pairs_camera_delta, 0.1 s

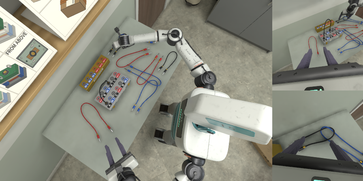R -122 -372 1151, -20 -24 95, 91 -40 9, 110. L -118 269 727, -42 -40 82, 80 -58 13, 50. Base. Camera 1085, 0 -22 -97

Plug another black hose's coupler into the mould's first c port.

R: position x=-2 y=+1 z=+27 rotation rx=+0.1 ry=-0.3 rz=-0.2 | L: position x=+0 y=+0 z=+0 | base forward=+0 left=+0 turn_left=+0.0
